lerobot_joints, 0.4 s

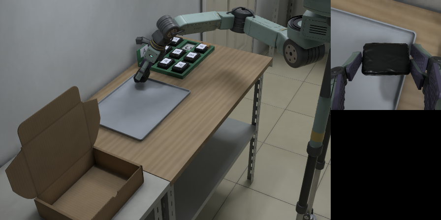R joints 36 86 -79 102 -116 83 51, 835 149 74, 49 11 -86, 23 -97 1, 75. Torso joints 617. Base. Camera -66 1415 999, 43 -68 -59, -86 -50 -5
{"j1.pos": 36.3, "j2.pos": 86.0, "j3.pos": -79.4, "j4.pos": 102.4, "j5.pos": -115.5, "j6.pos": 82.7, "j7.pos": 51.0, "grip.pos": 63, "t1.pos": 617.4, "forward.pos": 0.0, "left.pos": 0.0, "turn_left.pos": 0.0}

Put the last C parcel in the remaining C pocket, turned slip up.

{"j1.pos": 33.7, "j2.pos": 90.9, "j3.pos": -78.4, "j4.pos": 98.2, "j5.pos": -89.5, "j6.pos": 98.1, "j7.pos": 23.6, "grip.pos": 60, "t1.pos": 617.9, "forward.pos": 0.0, "left.pos": 0.0, "turn_left.pos": 0.0}
